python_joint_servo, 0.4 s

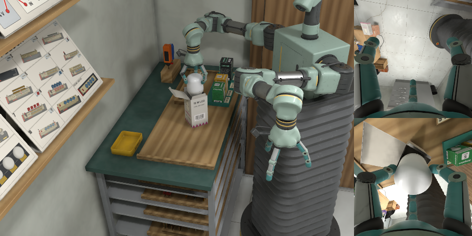R joints 83 69 -73 121 -131 126 7, 393 -354 261, 0 0 -100, -100 -2 0, 75, tips 0 -46 146, 40 23 146, -39 23 146. L joints 99 -12 75 101 30 133 129, 424 438 357, 0 0 -100, 0 -100 0, 142, tips 0 82 147, 71 -41 147, -71 -41 147. Torso joints 491. Base. Camera 1047 1276 1241, -26 -78 -57, -93 36 -6
right.servo_j([1.451, 1.207, -1.267, 2.115, -2.284, 2.196, 0.116])
right.gripper.move(0.075)
right.move_thumb(0.000, -0.046, 0.146)
right.move_index(0.040, 0.023, 0.146)
right.move_middle(-0.039, 0.023, 0.146)
left.servo_j([1.719, -0.202, 1.305, 1.763, 0.517, 2.314, 2.255])
left.gripper.move(0.142)
left.move_thumb(0.000, 0.082, 0.147)
left.move_index(0.071, -0.041, 0.147)
left.move_middle(-0.071, -0.041, 0.147)
torso.move(0.491)
base.move(0.000, 0.000, 0.000)

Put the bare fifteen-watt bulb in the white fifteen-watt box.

right.servo_j([1.296, 1.216, -1.275, 2.127, -2.314, 2.031, 0.200])
right.gripper.move(0.060)
right.move_thumb(0.000, -0.036, 0.145)
right.move_index(0.028, 0.016, 0.144)
right.move_middle(-0.028, 0.015, 0.144)
